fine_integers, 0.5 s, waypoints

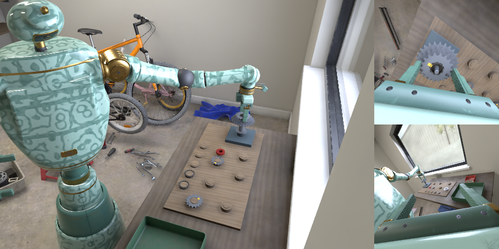R 401 -153 352, 7 99 -7, 98 -9 -19, 110. L 156 796 153, -2 -1 -100, 90 -44 -2, 75. Base. Camera 1153 25 919, -75 35 -56, 43 90 0
40132,-15296,35152,-14002,-10672,-10898,11000,15589,79573,15309,-26559,-16662,373,7526,0,0,0

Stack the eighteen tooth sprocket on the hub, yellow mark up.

40127,-15310,35152,-14000,-10673,-10902,11000,15629,79584,14462,-26545,-16659,366,6454,2,-11,1
